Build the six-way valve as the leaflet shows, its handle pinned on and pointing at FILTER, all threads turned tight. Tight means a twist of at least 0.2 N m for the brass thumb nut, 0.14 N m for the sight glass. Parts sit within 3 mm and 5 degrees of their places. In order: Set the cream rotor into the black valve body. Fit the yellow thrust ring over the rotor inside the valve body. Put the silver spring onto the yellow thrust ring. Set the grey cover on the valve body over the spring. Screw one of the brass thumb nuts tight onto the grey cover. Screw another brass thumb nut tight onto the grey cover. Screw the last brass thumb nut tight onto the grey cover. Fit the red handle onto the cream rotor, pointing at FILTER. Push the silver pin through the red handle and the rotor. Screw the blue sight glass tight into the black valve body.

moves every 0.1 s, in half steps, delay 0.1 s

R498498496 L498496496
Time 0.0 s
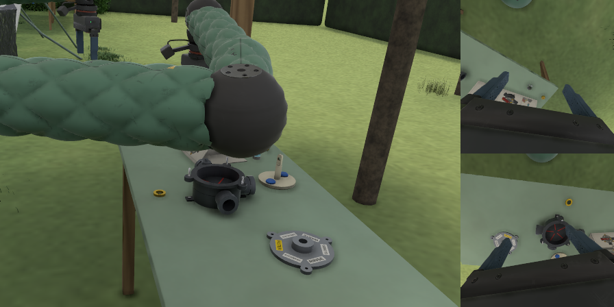C521 R486577512500600500440500580110e503538387 L386571631500600500440500580110e261534641

R498492496 L498490496
R499478498e502486510 L498476496e512480504
R499460498e502468510 L501460497e515464505
R498450496e501456508 L501448497e515452505
R498452494e501458508 L498450496e515454505
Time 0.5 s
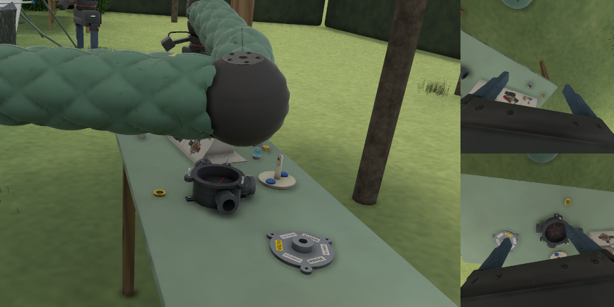C521 R486570512500600500440500580110e503532387 L386564632500600500440500580110e261528641

R500458496e502462510 L498458496e512458504
R501472497e502474510 L498472496e512470504
hold
hold
L501496497
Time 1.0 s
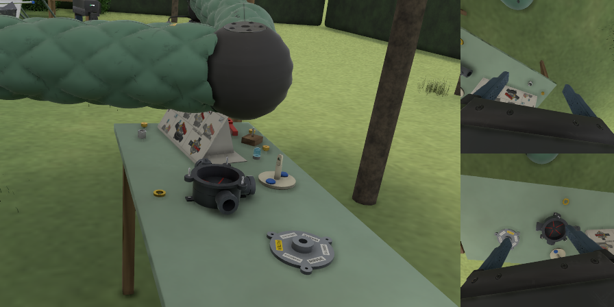C521 R486565512500600500440500580110e503526387 L386559631500600500440500580110e261522641

hold
hold
hold
B503502500
B507505500
